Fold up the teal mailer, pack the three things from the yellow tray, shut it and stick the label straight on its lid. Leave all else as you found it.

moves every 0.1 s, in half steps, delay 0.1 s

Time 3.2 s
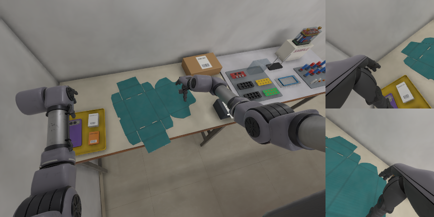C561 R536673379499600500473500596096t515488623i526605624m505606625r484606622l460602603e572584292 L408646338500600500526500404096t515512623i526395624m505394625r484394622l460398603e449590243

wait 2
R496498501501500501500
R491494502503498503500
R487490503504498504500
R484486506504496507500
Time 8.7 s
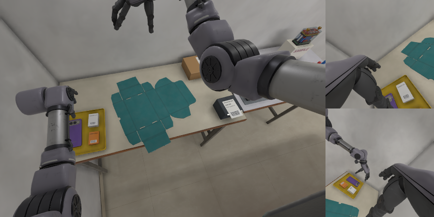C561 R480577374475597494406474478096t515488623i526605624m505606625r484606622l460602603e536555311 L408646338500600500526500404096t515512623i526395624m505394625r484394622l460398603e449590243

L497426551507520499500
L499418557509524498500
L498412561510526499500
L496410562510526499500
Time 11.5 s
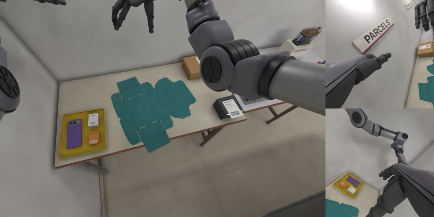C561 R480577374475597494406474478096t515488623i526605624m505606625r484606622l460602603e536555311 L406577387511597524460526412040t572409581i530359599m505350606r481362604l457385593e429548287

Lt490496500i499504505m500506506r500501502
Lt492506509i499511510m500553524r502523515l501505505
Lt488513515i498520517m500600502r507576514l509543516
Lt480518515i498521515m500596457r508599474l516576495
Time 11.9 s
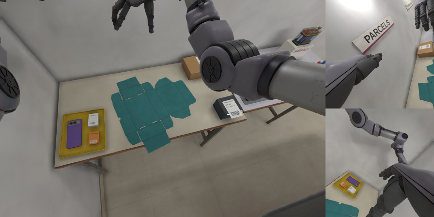C561 R480577374475597494406474478096t515488623i526605624m505606625r484606622l460602603e536555311 L406577387511597524460526412014t556403582i529366606m505383625r482375613l458386594e429548287

Lt480515509i498517510m500554442r505571442l514570460
Lt487509504i499511506r501525447l506535450
Lt494505501i499507503m500501489
Lt497502501m500500494r500499493
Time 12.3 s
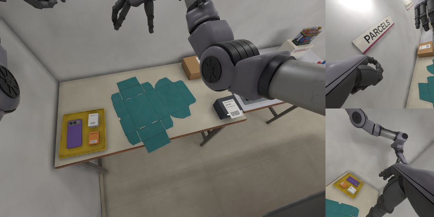C561 R480577374475597494406474478096t515488623i526605624m505606625r484606622l460602603e536555311 L406577387511597524460526412000t535420594i527386620m505461570r489463563l473464560e429548287

Lm500499495l500500497
Rt517509502i501507497m500503500r500501500 Lm500499496
Rt548539497i502520490m500516497r499508497l500502499
Rt558569479i503529482m500529491r498521491l499507496
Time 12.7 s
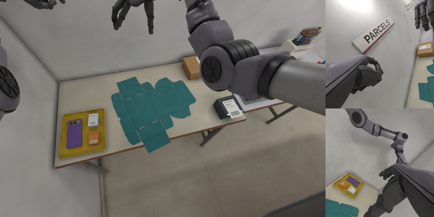C561 R480577374475597494406474478096t526493625i526609623m505609625r484607622l460602603e536555311 L406577387511597524460526412000t533422595i526390621m505460564r489462559l473464555e429548287

Rt536587459i504530476m500537482r497525486l497514489
Rt497577456m500528481r497526482l497515487
Rt480547472l497514487
Rt484518490i500502498m500506494l499506494
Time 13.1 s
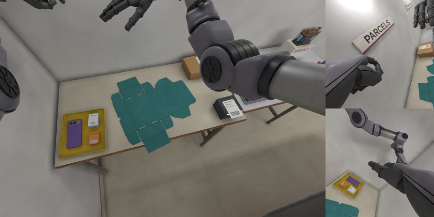C561 R480577374475597494406474478039t572591581i530642599m505649606r481638604l457615593e536555311 L406577387511597524460526412000t532422595i526390621m505460564r489462559l473464554e429548287

Rt490504500i499496505m500493506r500500499
Rt492494510i499489510m500453524r502478515l501495505
Rt487487515i497477518m500404505r507424515l509457516
Rt480482515i498479515m500403457r509401477l516424495
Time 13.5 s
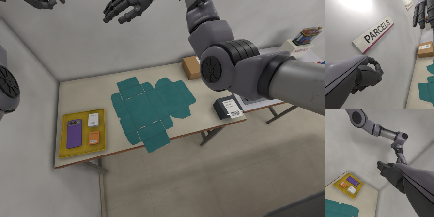C561 R480577374475597494406474478015t556596583i529634606m505620623r482626612l458614594e536555311 L406577387511597524460526412000t532422595i526390621m505460564r489462559l473464554e429548287

Rt480485509i498484510m500443439r505427442l514430460
Rt488491503i499491505m500486458r501474446l506465450
Rt494495501i499493503
Rt497498501m500500496r500501493
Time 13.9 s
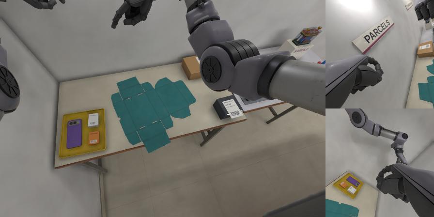C561 R480577374475597494406474478000t535580594i527614620m505540567r489537562l473536560e536555311 L406577387511597524460526412000t532422595i526390621m505460564r489462559l473464554e429548287

Rl500500497 B499499499
Rt499500500 B494494493
B483484482
B471473471
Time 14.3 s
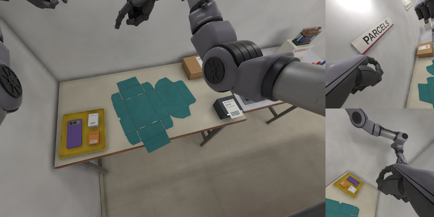C561 R483577374475597494406474479000t533578595i526610621m505540564r489537559l473536555e538555311 L410576387511597524458526413000t532422595i526390621m505460564r489462559l473464554e431548287

B464467463
B462465461
B464467463
B472474471
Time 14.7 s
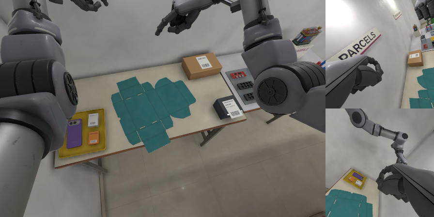C561 R519577365474597497404474490000t533578595i526610621m505540564r489537559l473536554e563555298 L447577387514597522449526418000t532422595i526390621m505460564r489462559l473464554e454548286

B483484482
hold
hold
B500500500
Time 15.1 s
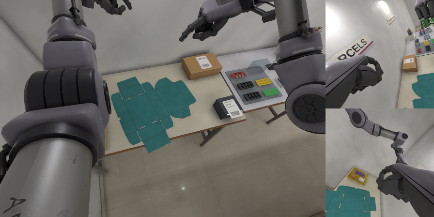C561 R533577361474597498404474494000t533578595i526610621m505540564r489537559l473536554e578555289 L462577386515597521445526420000t532422595i526390621m505460564r489462559l473464554e468548283

R503504500 L501504499
R504514499e500512500 L504514499e500512500
R497522500e500526500 L499522501e501524501
R499532499e500536500 L500532500e500534500
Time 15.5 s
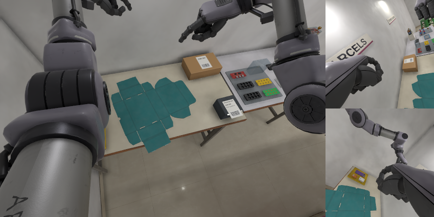C561 R533579361474597498404474494000t533578595i526610621m505540564r489537559l473536554e578556289 L462579386515597522445526421000t532422595i526390621m505460564r489462559l473464554e468549283

R500540500e500540500 L500540500e500540500
R501548501e501544499 L500548500e500544500
R500552500e501546499 L500554500e501546499
R500548500e501544499 L500548500e501544499
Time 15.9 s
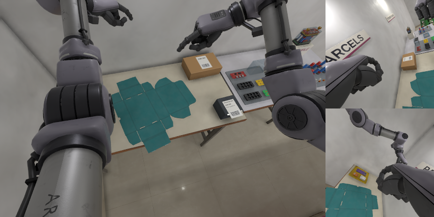C561 R533589361474597498404474494000t533578595i526610621m505540564r489537559l473536554e578565289 L462589386515597522445526421000t532422595i526390621m505460564r489462559l473464554e468557283

R500544500e500542500 L500544500e500542500
R500542500e500544500 L500542500e500542500
R500542500e500542500 L500542500e500542500
R500544500e500544500 L500544500e500544500
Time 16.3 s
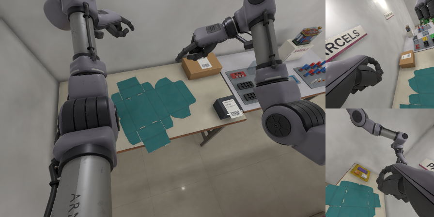C561 R533599361474597498404474494000t533578595i526610621m505540564r489537559l473536554e578574289 L463599386515597521445526421000t532422595i526390621m505460564r489462559l473464554e468567283

R500542500e500544500 L500544500e500544500
R500542500e500542500 L500542500e500542500
R500542500e500544500 L500542500e500542500
R500542500e500544500 L500540500e500542500
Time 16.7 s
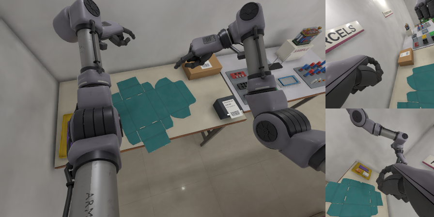C561 R533609361474597498404474494000t533578595i526610621m505540564r489537559l473536554e578584289 L463609386515597522445526421000t532422595i526390621m505460564r489462559l473464554e468577283

R500538500e500542500 L500538500e500542500
R500540500e500544500 L500542500e500544500
R500544500e500544500 L500544500e500544500
R500544500e500544500 L500544500e500542500
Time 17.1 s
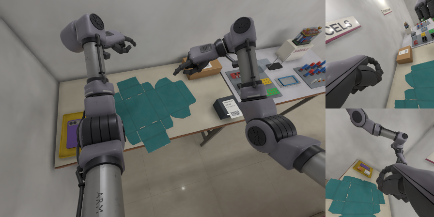C561 R533618361474597498404474494000t533578595i526610621m505540564r489537559l473536554e578593289 L463618386515597521445526420000t532422595i526390621m505460564r489462559l473464554e468586283

R500544500e500544500 L500544500e500544500
R500540500e500542500 L500540500e500542500
R500532500e500540500 L500532500e500540500
R500522500e499532501 L500522500e500532500
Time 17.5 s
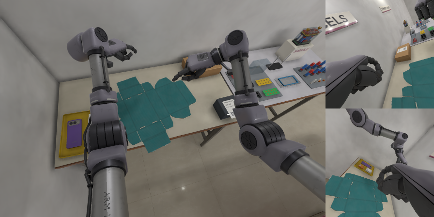C561 R533627361474597498404474494000t533578595i526610621m505540564r489537559l473536554e578603289 L463627386515597521445526420000t532422595i526390621m505460564r489462559l473464554e468596283

R500510500 L500510500
hold
hold
hold
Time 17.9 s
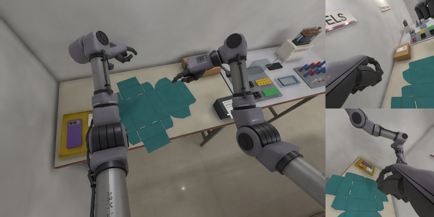C561 R533629361474597498404474494000t533578595i526610621m505540564r489537559l473536554e578607289 L463629386515597522445526421000t532422595i526390621m505460564r489462559l473464554e468600283

hold
hold
R499504501 L500504500
R500512500e500512500 L500512500e500512500
R500522500e500524500 L500522500e500524500
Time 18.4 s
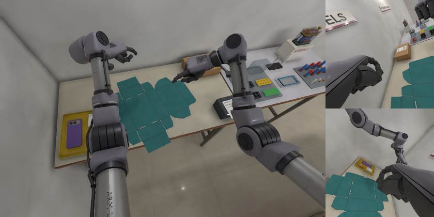C561 R533629361474597498404474494000t533578595i526610621m505540564r489537559l473536554e578607289 L463629386515597522445526421000t532422595i526390621m505460564r489462559l473464554e468600283

R500534500e500536500 L500532500e500534500
R500540500e500540500 L500538500e500540500
R500548500e500546497 L500550500e501544499
R500552500e500546497 L500554500e501544499
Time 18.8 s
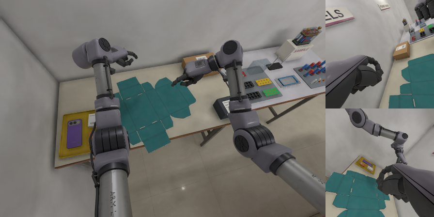C561 R533636361474597498404474494000t533578595i526610621m505540564r489537559l473536554e578614289 L463636386515597522445526421000t532422595i526390621m505460564r489462559l473464554e468607283

R500552500e501546499 L500552500e501546499
R500544500e501544499 L500544500e500544500
R500542500e500544500 L500542500e500544500
R500544500e501544499 L500544500e500542500
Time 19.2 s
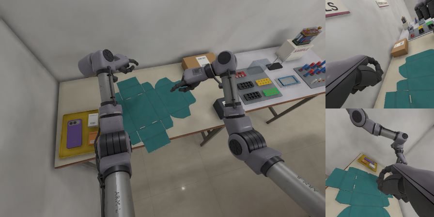C561 R533647361474597498404474494000t533578595i526610621m505540564r489537559l473536554e578624289 L463647386515597522445526421000t532422595i526390621m505460564r489462559l473464554e468617283

R500544500e500544500 L500544500e500544500
R500542500e500544500 L500542500e500544500
R500544500e500544500 L500544500e500544500
R500544500e501544499 L500544500e500542500
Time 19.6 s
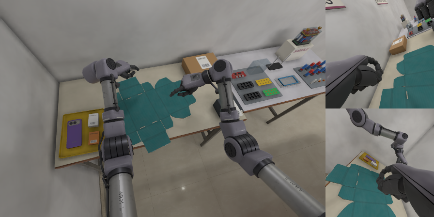C561 R533657361474597498404474494000t533578595i526610621m505540564r489537559l473536554e578634289 L463657386515597522445526421000t532422595i526390621m505460564r489462559l473464554e468626283

R500544500e501544499 L500544500e500544500
R500542500e500544500 L500542500e500542500
R500542500e500544500 L500544500e500544500
R500542500e500544500 L500542500e500544500
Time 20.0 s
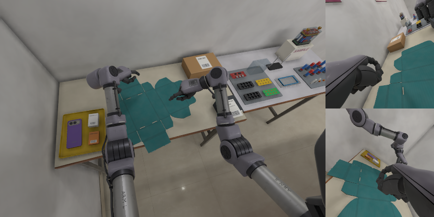C561 R533667361474597498404474494000t533578595i526610621m505540564r489537559l473536554e578643289 L463667386515597521445526421000t532422595i526390621m505460564r489462559l473464554e468636283

R500542500e500544500 L500542500e500544500
R500544500e500544500 L500542500e500544500
R500540500e500542500 L500540500e500542500
R500532500e500540500 L500532500e500540500
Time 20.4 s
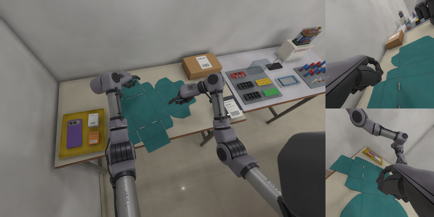C561 R533676361474597498404474494000t533578595i526610621m505540564r489537559l473536554e578653289 L463676386515597522445526421000t532422595i526390621m505460564r489462559l473464554e468646283

R500522500e499530501 L500522500e500530500
R500510500e500514500 L500510500e500514500
hold
hold
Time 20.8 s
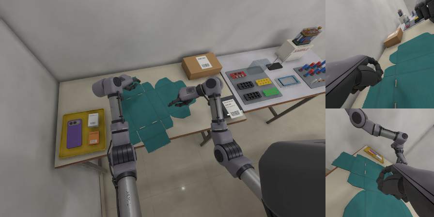C561 R533681360474597498404474494000t533578595i526610621m505540564r489537559l473536554e578659289 L463681386515597521445526421000t532422595i526390621m505460564r489462559l473464554e468652283

hold
hold
R500506500500502500500 L500506500
R503528497500506500500 L501530501
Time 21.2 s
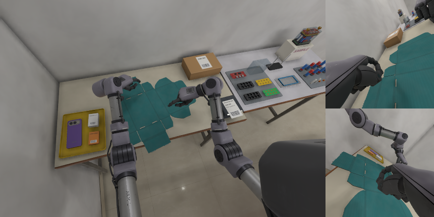C561 R533681360474597498404474494000t533578595i526610621m505540564r489537559l473536554e578659289 L463681386515597521445526420000t532422595i526390621m505460564r489462559l473464554e468652283

R506556495500512500500 L504556504500502500500
R509574492500516500500 L507574505499504501500
R509574495500516500500 L507574505
R506562498500512500500 L504562504
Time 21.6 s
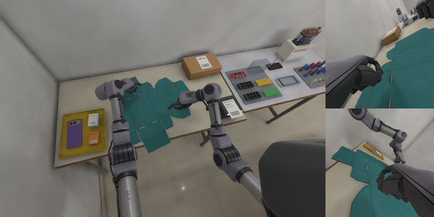C561 R534692360474597500403474502000t533578595i526610621m505540564r489537559l473536554e578666284 L463692386515597521444525421000t532422595i526390621m505460564r489462559l473464554e469651284

R504548499 L501546504
R500536500 L500536503
R499528501 L499528501
R500518500 L500516500
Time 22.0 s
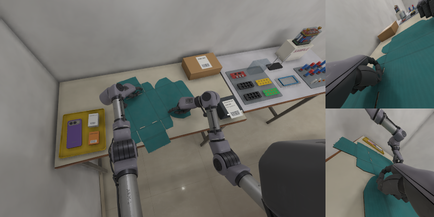C561 R535703359474597501404474507000t533578595i526610621m505540564r489537559l473536554e579670281 L464703387515597521444525421000t532422595i526390621m505460564r489462559l473464554e470646286

L500506500500502500500i500501501
Ri500498501 Le501486504
R499504499 Li500503501e503506497
Ri500497502 Le503506497
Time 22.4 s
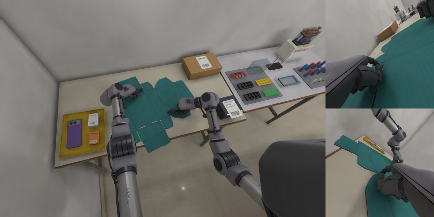C561 R535705360473596502404473507000t533578595i527612620m505540564r489537559l473536554e579670281 L464704388515596522443526422000t532422595i527388621m505460564r489462559l473464554e469642288

Ri500496502 Li500503501e503502497
Ri499495502 Le503502497
R502506496 L500506494499500501500e503510495
R509510489500502497500 L505510485i500504502e503558473
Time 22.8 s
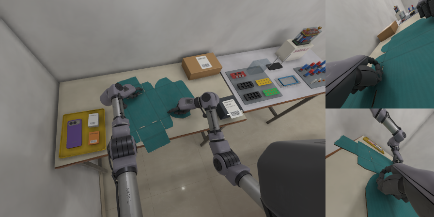C561 R535704360473596502404473507000t533578595i527612621m505540564r489537559l473536554e579671281 L464704388515596522443527422000t532422595i527388621m505460564r489462559l473464554e469643288

R520514480500506497500i499495502 L509514471499502501500e504590456
R532514469500508497500 L516516454
R539512463499508496500i499492503 L519514443497504500500
R548510460499510496500 L521512436497506500500i499508503
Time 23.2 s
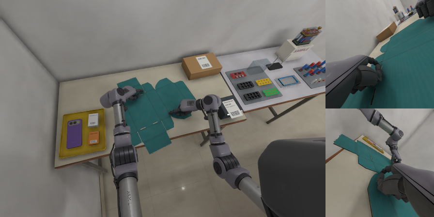C561 R538705357473596504405472511000t533578595i527615620m505540564r489537559l473536554e581675276 L465705384515596522443527422000t532422595i527386620m505460564r489462559l473464554e470658280

R553510464497512497500i499490504 L523512432496506501500i499509503
R556510469497514497500i499489504 L524512431496506501500i499509503
R562510477499516496500i499488504 L527512431496506501500i499509503
R561510491499516496500 L525512432496508501500i499510503
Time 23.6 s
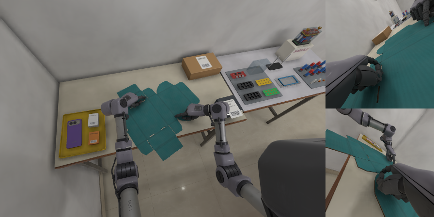C561 R548705351473596506406472520000t533578595i527615619m505540564r489537559l473536554e586683268 L469705371517596522441528425000t532422595i527387620m505460564r489462559l473464554e470674267

R560510508499516496500i499487505 L524512433i499510504
R549510529498514494500i499487505 L518512439494504502500i499510504
R534510545498510494500i499486505 L510512445i499511504
R509512556499504496500 L497512449
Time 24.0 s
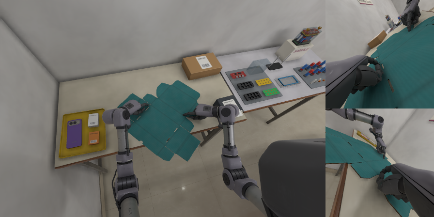C561 R559705353473596509409472530000t533578595i527613620m505540564r489537559l473536554e594685267 L474705359517596522438528426000t532422595i527387620m505460564r489462559l473464554e470683256

R489512560498498494500i499487504 L487512442497498503500
R469514549498494494500i499487504 L476512433496492504500i499513504
R454514533499490493500i499487504 L469510429494490502500i499514504
R449514515499488493500 L466512426494490502500
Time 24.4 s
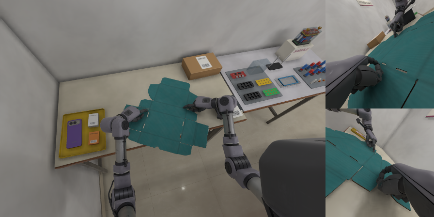C561 R557705366472596508409471528000t533578595i526610621m505540564r489537559l473536554e594677278 L472705348517596523440528425000t532422595i527387620m505460564r489462559l473464554e465688244

R447514504499486493500 L466512426494490502500i499514505
R448516493498486494500i499488503 L468512427494490502500i498515505
R449516484498486494500 L469512426496490504500
R449516478499486493500i499490503 L470512427496490504500i498517505
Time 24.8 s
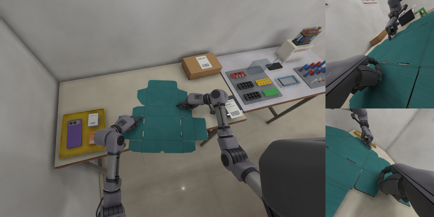C561 R546704369472596506406471518000t533578595i526608622m505540564r489537559l473536554e588669285 L466705334515596523447528420000t532422595i527387620m505460564r489462559l473464554e455689228

R451516474499488493500 L472512429494492502500
R459516472498490494500 L476512436494494502500i498518505
R466518474498492494500i499492502 L481512448494496502500
R477518477499494493500i499493502 L487512461i498518505
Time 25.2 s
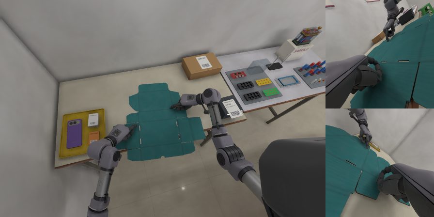C561 R536704366471596503405471510000t533578595i526607622m505540564r489537559l473536554e582666285 L460705322513596525452528417000t532422595i527388620m505460564r489462559l473464554e443684211

R486516481i499493502 L490512471
R493516483 L494512478i498518505
hold
Ri499494502 L498512486i498518505
